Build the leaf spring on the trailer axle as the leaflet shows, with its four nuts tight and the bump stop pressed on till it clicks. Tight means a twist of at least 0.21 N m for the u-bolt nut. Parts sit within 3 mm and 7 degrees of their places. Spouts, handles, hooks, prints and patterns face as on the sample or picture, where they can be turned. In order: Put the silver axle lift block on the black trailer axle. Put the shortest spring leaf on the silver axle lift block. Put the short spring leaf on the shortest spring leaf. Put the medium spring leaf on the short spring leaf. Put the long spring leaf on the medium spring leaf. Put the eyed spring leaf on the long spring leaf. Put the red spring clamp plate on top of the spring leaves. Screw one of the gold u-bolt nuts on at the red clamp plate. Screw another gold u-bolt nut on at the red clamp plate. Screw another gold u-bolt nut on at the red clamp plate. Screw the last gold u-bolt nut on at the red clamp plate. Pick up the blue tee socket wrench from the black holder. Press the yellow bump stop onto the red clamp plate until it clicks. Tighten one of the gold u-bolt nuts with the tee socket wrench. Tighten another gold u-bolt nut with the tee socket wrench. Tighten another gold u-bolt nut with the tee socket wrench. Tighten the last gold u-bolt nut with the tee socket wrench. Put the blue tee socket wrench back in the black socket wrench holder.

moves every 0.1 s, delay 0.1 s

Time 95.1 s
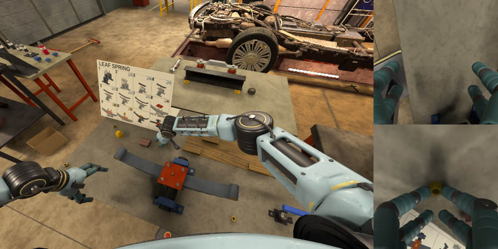C552 R471663351473592528428500431012t518486631i519514631m481509629r481491629e548579303 L412643290515596523531473591094t518555631i519445631m481445631r481555632e375547221 E494552

R501491499t500502499i500495498m500502501r500498500
R502481496500497499500r500497501
R504470492500492497500t500503499
R508460484502484495500i500496499r500499501
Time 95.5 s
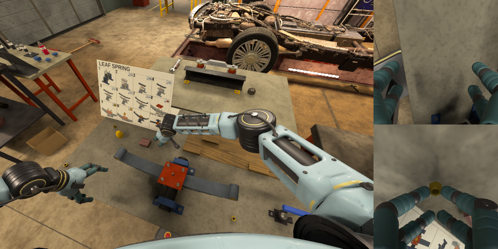C552 R471659350473592528429501430013t518485631i519514631m481509629r481491629e549577304 L412643290515596523531473591094t518555631i519445631m481445631r481555632e375547221 E494552

R512453474506476492500t500504499i500494498m500499500r500501500e527465513
R516450464510468489500t500505498i500493497m500498499r500503499e530459512
R520451456511463487500t500506498i500491497m500497499r500504499e530457509
R522454451511459486500t500507498i500490496m500496498r500505498e526457506
